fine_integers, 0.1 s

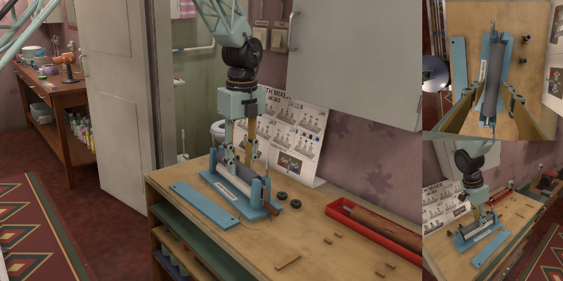R 815 56 115, 0 -2 -100, 98 -18 0, 51. Base. Camera 151 -632 591, 58 72 -38, 78 -63 0
81543,5627,11482,24009,20002,-281,5097,0,0,0

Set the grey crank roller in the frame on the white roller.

81525,5602,11483,24041,20023,-188,5188,-5,-14,-5
